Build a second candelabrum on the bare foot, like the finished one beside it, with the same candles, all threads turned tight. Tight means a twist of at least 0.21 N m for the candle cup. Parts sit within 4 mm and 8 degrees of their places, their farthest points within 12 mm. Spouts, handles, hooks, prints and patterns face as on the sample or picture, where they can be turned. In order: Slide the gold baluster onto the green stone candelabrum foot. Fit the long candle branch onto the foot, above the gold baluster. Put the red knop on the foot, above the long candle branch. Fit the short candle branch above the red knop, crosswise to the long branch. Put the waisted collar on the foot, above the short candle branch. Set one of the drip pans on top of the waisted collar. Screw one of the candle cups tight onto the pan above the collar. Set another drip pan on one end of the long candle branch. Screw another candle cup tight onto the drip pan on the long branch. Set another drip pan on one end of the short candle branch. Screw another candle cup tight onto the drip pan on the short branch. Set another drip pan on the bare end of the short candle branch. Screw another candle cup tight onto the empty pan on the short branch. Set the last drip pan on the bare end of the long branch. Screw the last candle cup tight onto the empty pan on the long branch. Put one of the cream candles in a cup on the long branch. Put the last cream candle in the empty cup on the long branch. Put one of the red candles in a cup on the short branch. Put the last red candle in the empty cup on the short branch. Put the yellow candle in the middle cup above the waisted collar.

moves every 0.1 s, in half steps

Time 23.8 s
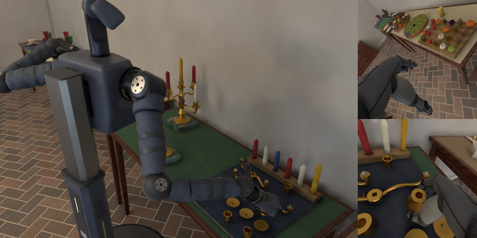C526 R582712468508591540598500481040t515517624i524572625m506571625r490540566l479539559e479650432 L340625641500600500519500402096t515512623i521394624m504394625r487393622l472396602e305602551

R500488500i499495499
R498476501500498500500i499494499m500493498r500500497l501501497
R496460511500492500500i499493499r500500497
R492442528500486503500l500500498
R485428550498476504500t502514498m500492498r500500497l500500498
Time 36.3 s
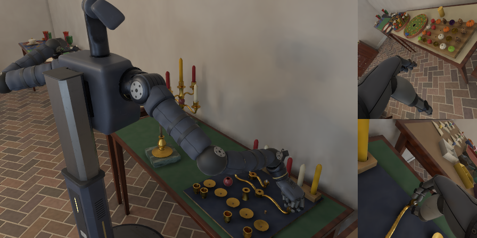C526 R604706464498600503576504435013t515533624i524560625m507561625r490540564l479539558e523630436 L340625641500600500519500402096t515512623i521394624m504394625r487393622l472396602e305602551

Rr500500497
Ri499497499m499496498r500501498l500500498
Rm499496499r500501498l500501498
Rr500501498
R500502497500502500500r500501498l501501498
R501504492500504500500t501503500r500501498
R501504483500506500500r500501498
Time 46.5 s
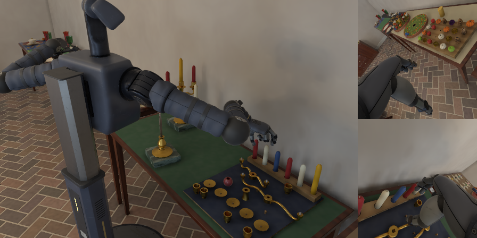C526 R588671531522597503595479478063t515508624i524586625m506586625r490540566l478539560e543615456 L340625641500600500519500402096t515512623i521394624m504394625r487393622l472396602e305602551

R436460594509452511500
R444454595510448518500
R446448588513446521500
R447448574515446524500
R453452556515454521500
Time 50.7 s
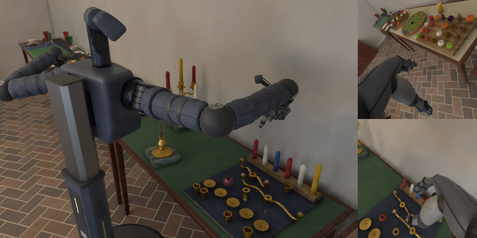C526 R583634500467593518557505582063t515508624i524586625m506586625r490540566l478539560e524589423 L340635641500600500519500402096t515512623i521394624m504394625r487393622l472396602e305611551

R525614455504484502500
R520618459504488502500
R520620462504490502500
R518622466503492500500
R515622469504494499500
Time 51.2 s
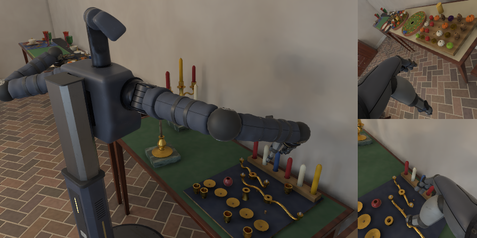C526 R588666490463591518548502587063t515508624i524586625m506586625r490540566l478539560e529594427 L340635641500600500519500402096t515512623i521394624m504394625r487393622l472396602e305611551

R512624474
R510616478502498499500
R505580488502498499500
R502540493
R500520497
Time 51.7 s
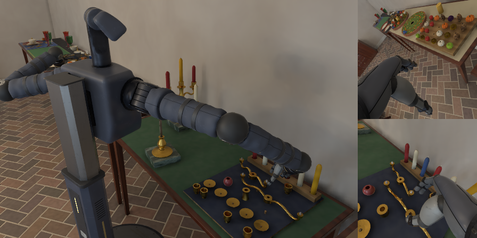C526 R590688486463591520547500588063t515508624i524586625m506586625r490540566l478539560e537601435 L340635641500600500519500402096t515512623i521394624m504394625r487393622l472396602e305611551

R500516500
R502518499e504514507
R502518499e502514506
R499514498e501510504
R499508498e500508503
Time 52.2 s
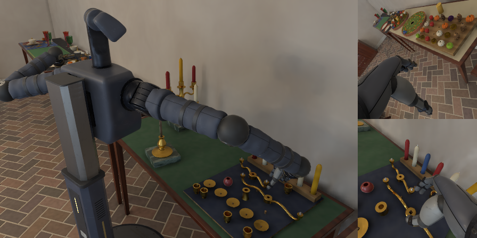C526 R590692486463591520547500588063t515508624i524586625m506586625r490540566l478539560e538604437 L340635641500600500519500402096t515512623i521394624m504394625r487393622l472396602e305612551

R500510497e497510503
R502518499e501520504
R502532499
R500540500
R502534499
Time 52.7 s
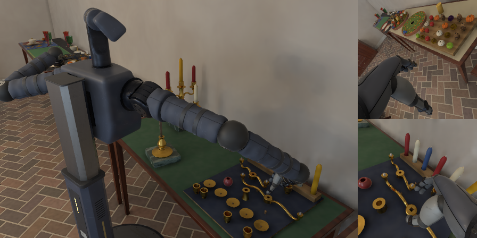C526 R591699485463591520547500588063t515508624i524586625m506586625r490540566l478539560e538610439 L340635641500600500519500402096t515512623i521394624m504394625r487393622l472396602e305612551

R499524498500498500500
hold
R500502500500500500500
hold
hold
R500508500t500506500i500494500m500495500
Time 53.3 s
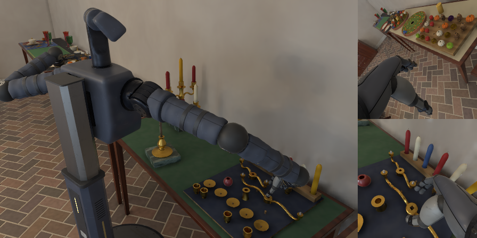C526 R591702485463591520547500588063t515508624i524586625m506586625r490540566l478539560e538613440 L340635641500600500519500402096t515512623i521394624m504394625r487393622l472396602e305612551

R497518500
R497528500t500506500i500494500m500495500
R500532500t500505500i500495500m500495500e497536508
R500534500t500504500i500495500m500495500e494540508
R500534500t500504500i500495500m500495500e493536511
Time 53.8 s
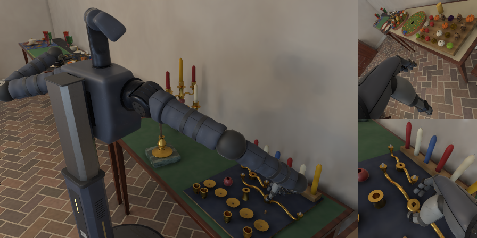C526 R590710485462591520547500589046t515516624i524576625m506578625r490540566l478539560e538620442 L340635641500600500519500402096t515512623i521394624m504394625r487393622l472396602e305612551

R501526502t500504500i500496500m500495500e496530511
R498522501t500504500i500496500m500495500
R499516498t500504500i500496500m500495500
R500508500t500504500i500496500m500495500
Rt500504500i500496500m500495500
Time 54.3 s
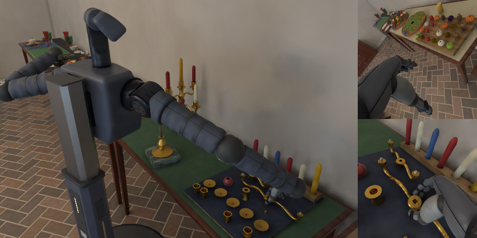C526 R590714485463591520547500588034t515522624i524570625m506570625r490540566l478539560e537625444 L340635641500600500519500402096t515512623i521394624m504394625r487393622l472396602e305612551

Rt500504500i500496500m500495500
R500500500t500504500i500496500m500495500
Rt500501500i499500500m500499500
Rt500511498i499496499m500495498r500500499l501500499
Rt502522494i499491498m499490496r500500497l501500497
Rt502528491i499486496m499486494
Rr500500497l501500497
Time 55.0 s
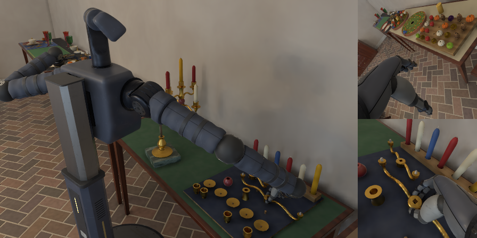C526 R590714485463591520546500589027t515526624i524568625m506567625r490540563l479539557e537625444 L340635641500600500519500402096t515512623i521394624m504394625r487393622l472396602e305612551

Rt502528491i498485496m500485494r500500497l501501497
R500490500
R500480500500498500500r500500497l500500498e495490488
R503462500501492502500t503528490i498487496r500500497l500500498
R503450500504482505500
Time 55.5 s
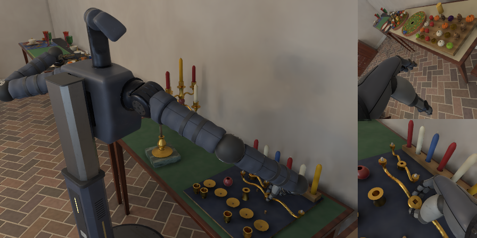C526 R590709485461590518543500590026t515525624i524567625m506567625r490540559l479539553e537624443 L340635641500600500519500402096t515512623i521394624m504394625r487393622l472396602e305612551

R504442505505472506500
R501444510505464509500r500501498l500501498
R497444515503456510500
R491446523502454509500
R486444533501452507500m499484494r499501499l500501499
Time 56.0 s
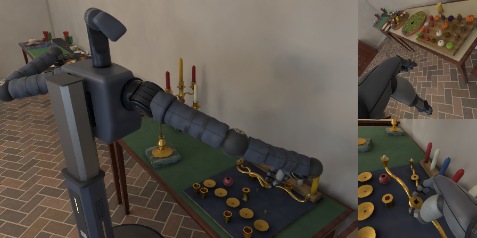C526 R589694488450587505507499600025t516526624i524565625m506567625r491541557l479541551e542625454 L340635641500600500519500402096t515512623i521394624m504394625r487393622l472396602e305612551

R478444542500452506500
R470444554498452501500
R461444562499452496500r500502500l500501500
R455446570499452493500
R450448580499454493500e508478506
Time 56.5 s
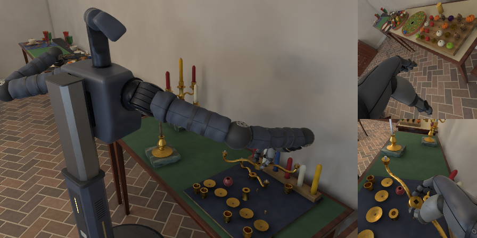C526 R580680503456588481462501593025t516526624i524565625m506567626r490543556l478542551e546620458 L340635641500600500519500402096t515512623i521394624m504394625r487393622l472396602e305612551

R443454588501454492500e510484515
R439458594502454490500e511494525
R434464598502454490500e512504539
R431468601502454493500e513512555
R428478603503454495500e514514569
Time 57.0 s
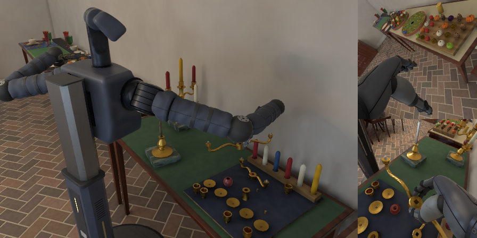C526 R563671529475591467427505568025t516526624i524565625m506567626r490543556l478542551e549619466 L340635641500600500519500402096t515512623i521394624m504394625r487393622l472396602e305612551

R425486603503456497500
R422494600503456500500
R421498599501454502500
R416500595500454503500
R413500592501456504500e490506608
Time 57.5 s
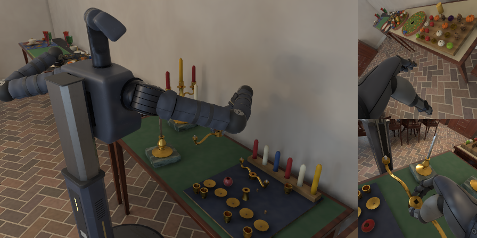C526 R541670555490591460405503531025t516526624i524565625m506567626r490543556l478542551e549625492 L340635641500600500519500402096t515512623i521394624m504394625r487393622l472396602e305612551

R412500585501456504500e487490605
R414496578500458503500e484476605
R425496564498464504500e481474592
R442496549500472503500e480482575
R461498531500482503500t501527490r500500499e483492548
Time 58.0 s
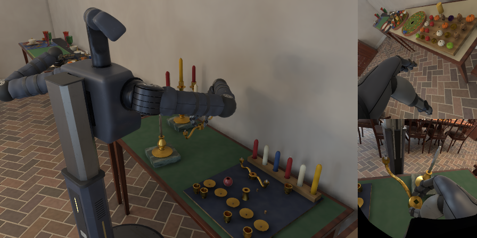C526 R522670572502591458400501498025t516526624i524565625m506567626r490543556l478542551e544621518 L340635642500600500519500402096t515512623i521394624m504394625r487393622l472396602e305612551

R477498517501488502500e489496528
R490498506e496496511
hold
hold
hold
R500492500 L500496500
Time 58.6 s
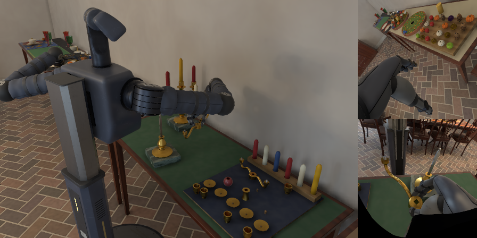C526 R520670573503591458400500494025t515526624i524565625m506567626r490543556l478542551e542620521 L340635641500600500519500402096t515512623i521394624m504394625r487393622l472396602e305612551

R500482500e500482503 L499484498e500484500
R500466500e500464503 L499468498e500466500
R500452500500500500500e500454503 L499454498e498456501
R499446498e501456502 L499448498e498456504
R500452500e500460500 L500454500e500458503
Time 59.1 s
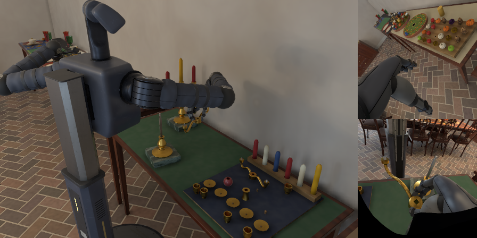C526 R520661573502591458400500494025t515526624i524565625m506567626r490543556l478542551e543612521 L340626641500600500519500402096t515512623i521394624m504394625r487393622l472396602e304603551

R500456500e498458501 L500460500e500458500
R500458500e498456501 L500460500e500456500
R500458500e498456501 L499460498e500458497
R499470498e498462501 L499470498e502462496
R499484498
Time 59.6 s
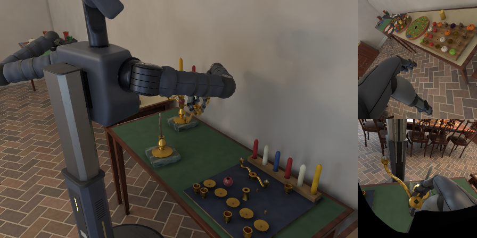C526 R520650573502591458400500494025t515526624i524565625m506567626r490543556l478542551e542600521 L340616641500600500519500402096t515512623i521394624m504394625r487393622l472396602e305592551

R500496500
hold
hold
hold
R490492498500498500500
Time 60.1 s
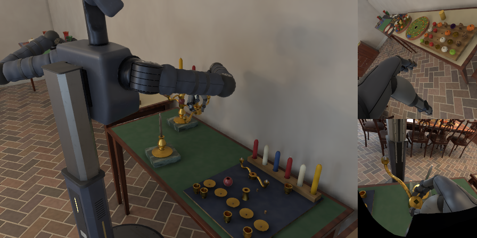C526 R520650573502591458400500494025t515526624i524565625m506567626r490543556l478542551e542600521 L340615642500600500519500402096t515512623i521394624m504394625r487393622l472396602e305592551

R479488497500494500500
R462480496503490500500
R445472494504488499500t502526491i497488496m500483493
R425464493506482500500e502480509
R408460491504476502500e498470520
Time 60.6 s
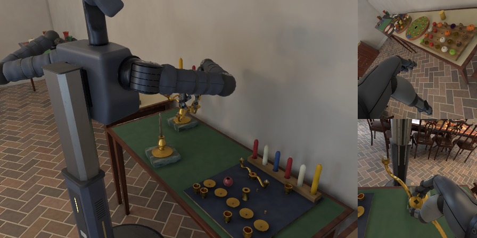C526 R508645572507592461401501484025t515526624i523566625m506567626r490543556l478542551e543598522 L340615642500600500519500402096t515512623i521394624m504394625r487393622l472396602e305592551

R394460493504470502500e486478539
R387466497504466502500e473494549
R394478499511464501500e471498549
R408488497518464500500e471496546
R432498503513460500500e466488550
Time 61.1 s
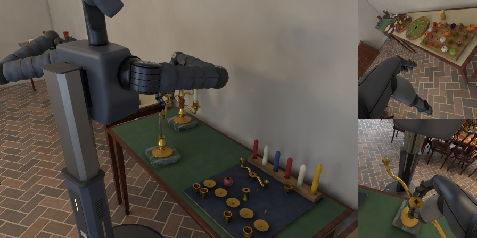C526 R481638571518595474411504454025t515526624i523566625m506567626r490543556l478542551e536595534 L340616642500600500519500402096t515512623i521394624m504394625r487393622l472396602e305592551

R454508510502458499500e458476559
R472516516492460497500e452472561
R480518517485464495500e447470561
R485518516485470495500e451474550
R489520512488478495500e456486540
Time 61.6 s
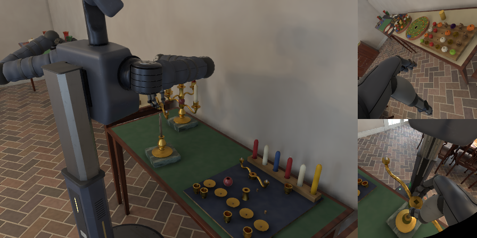C526 R473642575530592475433502426025t515526624i523566625m506567626r490543556l478542551e523588549 L340615642500600500519500402096t515512623i521394624m504394625r487393622l472396602e305592551

R495520507492486497500
R500516503496492498500
R500508500
hold
hold
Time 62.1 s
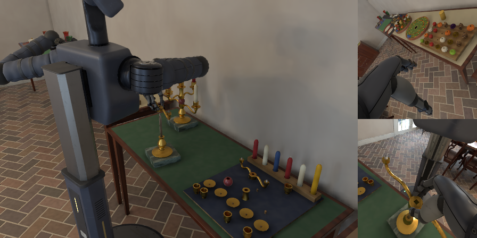C526 R472646576533591473438499421025t515526624i523566625m506567626r490543556l478542551e519589552 L340615642500600500519500402096t515512623i521394624m504394625r487393622l472396602e305592551

hold
R502502496502498506500
R503506495505494512500
R506508495505494512500
R505508496502496509500
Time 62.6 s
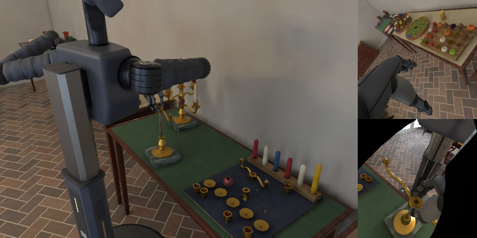C526 R473648575528593477441498419025t515526624i523566625m506567626r490543556l478542551e521591551 L340615642500600500519500402096t515512623i521394624m504394625r487393622l472396602e305592551

R500508497501498504500
R499506498
R500506500
R500510500
R500514500
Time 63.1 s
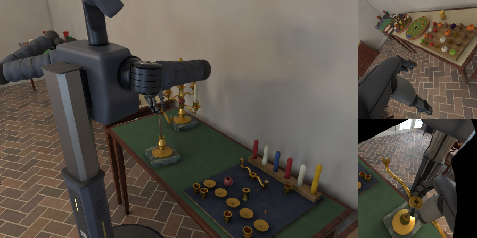C526 R473651575527594477442497419025t515526624i523566625m506567626r490543556l478542551e521593550 L340615642500600500519500402096t515512623i521394624m504394625r487393622l472396602e305592551

R500518500
R500528500
R499540498
R500556500e488526502
R500568500e486528502
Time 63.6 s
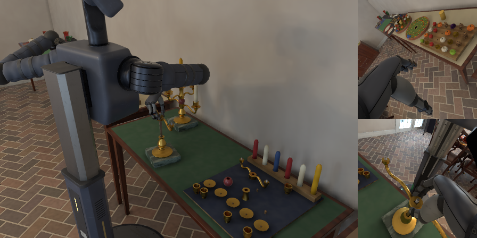C526 R473660575527594477442497419025t515526624i523566625m506567626r490543556l478542551e519598550 L340615642500600500519500402096t515512623i521394624m504394625r487393622l472396602e305592551

R502576499
R502576499501500502500e482550494
R500564500e482556489
R500550500e484550487
R502534499e488536492
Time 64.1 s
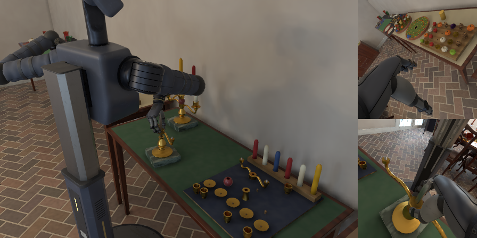C526 R473679575526594477442496419025t515526624i523565625m506567626r490543556l478542551e514611548 L340615642500600500519500402096t515512623i521394624m504394625r487393622l472396602e305592551

R502522499e491526492
R500514500e492520494
R500510500t501526491i499489497m500483492e493516495
hold
hold
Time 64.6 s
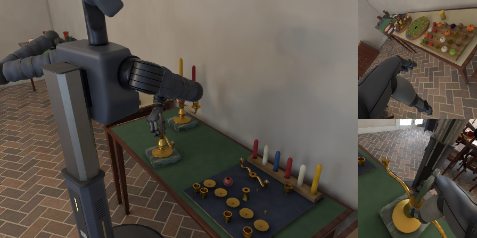C526 R473683575526594477442496419025t515526624i523565625m506567625r490543556l478542551e512616547 L340615642500600500519500402096t515512623i521394624m504394625r487393622l472396602e305592551

hold
R499498496t500514497i499494499m500491497
R496498493t501500500i499500500m500499500
Rt500499500i500502500m500502500
R499498496t500499499i500504500m500503500
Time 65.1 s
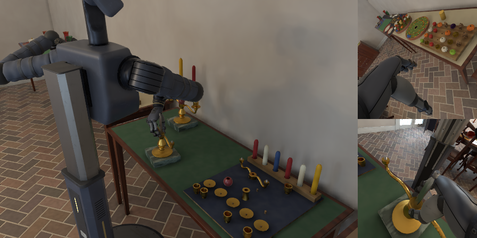C526 R473683574526594478442497419029t515523625i523566625m506567626r490543556l478542551e513616546 L340615642500600500519500402096t515512623i521394624m504394625r487393622l472396602e305592551

Rt500498499i500505500m500505500
Rt501497500i500505500m500505500r500499502l500499501
Rt501498500r500497503l501498505
Rt501500500i500502500r500498506l500498503
R500498500t500497500i500505500m500504500r500499504l501498506
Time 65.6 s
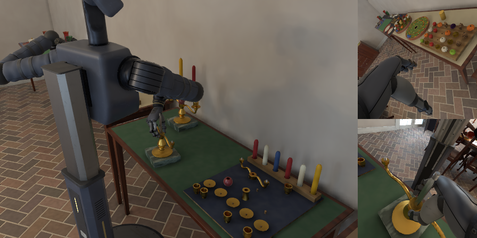C526 R472683574526594478442497419038t515520624i523572625m506573626r490540559l478540554e513616546 L340615642500600500519500402096t515512623i521394624m504394625r487393622l472396602e305592551

R500490500t500489500i500513500m500512499
R500478500t500486500i500516500m500515499r500501504l501499504
R500460500m500512500
R500440500t500494500r500500502e521460509
R500416500r500500502l500500501e529440509
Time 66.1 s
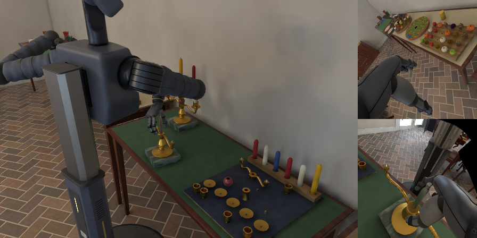C526 R472674574526594478442497419067t515506624i523588625m506588625r490541564l479539559e516611547 L340615641500600500519500402096t515512623i521394624m504394625r487393622l472396602e305592551

R502398499500502500500r500499501e530426511
R502386499501506502500e532416507
R503382497500508503500r500499501e533420498
R507386496501512504500e532416494
R510396494504516505500e534422484
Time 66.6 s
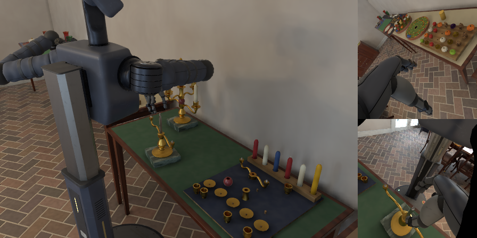C526 R473645573523595478437497422069t515505624i523588625m506589625r490540566l479539560e525590548 L340615641500600500519500402096t515512623i521394624m504394625r487393622l472396602e305592551

R519420489505522506500
R530448480505526506500
R551476467505530503500
R569496457504532502500
R585512446503530500500e565502397
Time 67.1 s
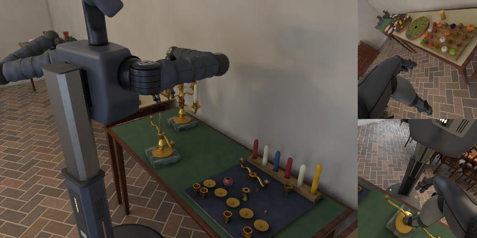C526 R483632567514597479420498440069t515505624i523588625m506589625r490540566l479539560e539583532 L340615642500600500519500402096t515512623i521394624m504394625r487393622l472396602e305592551

R596524440500528497500e559500390
R599532437497526497500e547502392
R597538438496526495500
R596546440493526495500
R591554441492526497500
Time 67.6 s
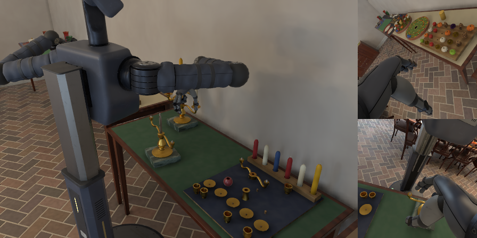C526 R509641551511596474407500462069t515505624i523588625m506589625r490540566l479539560e551585504 L340615641500600500519500402096t515512623i521394624m504394625r487393622l472396602e305592551

R588564443490526498500e509520427
R584572447489528496500e503520439
R575580449490530498500e501520452
R568588450492530499500
R564592451492528499500
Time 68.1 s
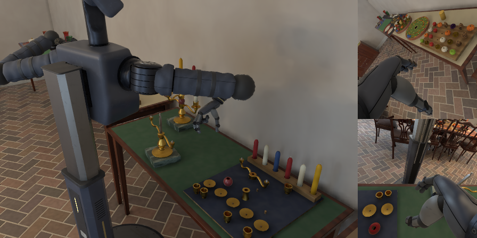C526 R531662536503593463401499489069t515505624i523588625m506589625r490540566l479539560e553591488 L340615641500600500519500402096t515512623i521394624m504394625r487393622l472396602e305592551

R559594449493526498500
R556596445496524498500
R553596445499522498500
R548592446499518498500
R542588451500516497500
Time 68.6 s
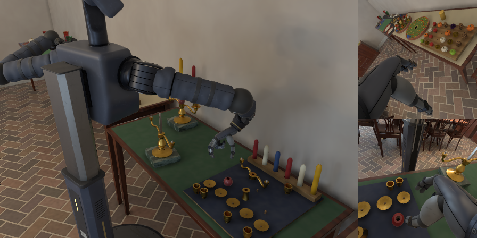C526 R546687521495591459401499511069t515505624i523588625m506589625r490540566l479539560e550602482 L340615641500600500519500402096t515512623i521394624m504394625r487393622l472396602e305592551

R534576460500512497500 L500500500
R525562471502508499500
R514542483502504499500
R506526492502502499500
R502512499
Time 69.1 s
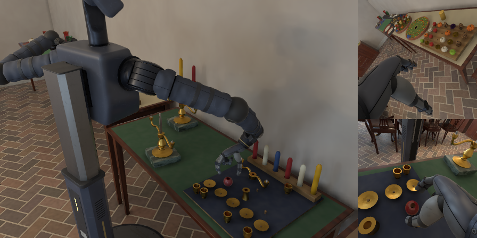C526 R552702514492591460402500518069t515505624i523588625m506589625r490540566l479539560e548610484 L340615641500600500519500402096t515512623i521394624m504394625r487393622l472396602e305592551

hold
hold
hold
R502508499t500505500i500495500m500496500
R500516500t500506500i500494500m500495500
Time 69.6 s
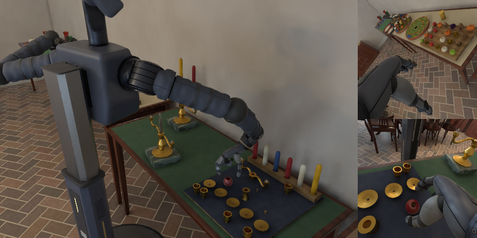C526 R552704514493591460402500518065t515507624i523586625m506587625r490540566l479539560e547610484 L340615641500600500519500402096t515512623i521394624m504394625r487393622l472396602e305592551

R499524498i500494500m500495500
R498526501t500505500i500495500m500495500
R500528500t500504500i500495500m500495500
R500526500t500504500i500495500m500495500
R500522500t500504500i500495500m500495500
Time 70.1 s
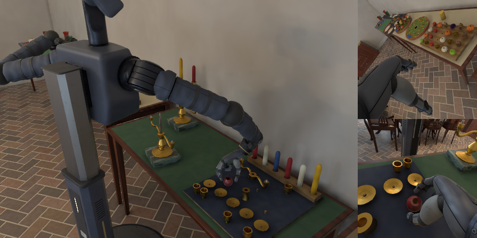C526 R552711514493591460402500518050t515514624i523578625m506579625r490540566l479539560e545615488 L340615641500600500519500402096t515512623i521394624m504394625r487393622l472396602e305592551

R500518500t500504500i500495500m500495500e494508518
R500514500t500504500i500496500m500495500
R500508500t500504500i500496500m500495500
Rt500504500i500496500m500495500
Rt500504500i500496500m500495500
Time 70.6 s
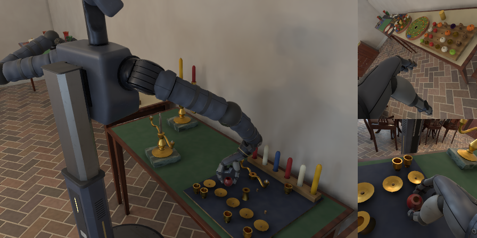C526 R552713514493591460402500518037t515519624i523572625m506572626r490540566l479539560e544617490 L340615641500600500519500402096t515512623i521394624m504394625r487393622l472396602e305592551

Rt500504500i500496500m500495500
Rt500501500i500501500m500499500
Rt500507499i500498500m500497499r500501499l500500499
Rt501514498i500495499m500495498r500500497l501500497
Rt501512498
R500492500r500500497
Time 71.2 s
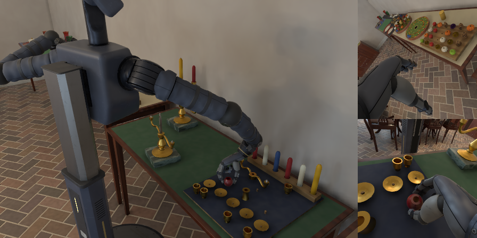C526 R552713514493591460402500518034t515521624i524571625m506570626r491540564l479539557e544617490 L340615641500600500519500402096t515512623i521394624m504394625r487393622l472396602e305592551

R500484500t501512498i499493499m500492498r500500497l501500497
R495472507
R486460514r500500497
R472444529498500501500t501515497r500500497l500500498
R458434543t501517496i499492498m500492497l500500498
